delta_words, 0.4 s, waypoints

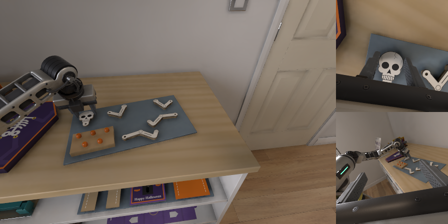R 301 89 201, -97 7 24, 25 11 96, 110. L -299 372 459, -12 93 35, 95 1 31, 49. Camera 402, 0 63 78, 100 0 0

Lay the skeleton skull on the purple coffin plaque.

R tipaway 0 L left 22 up 49 away 3 cw 1 close 10
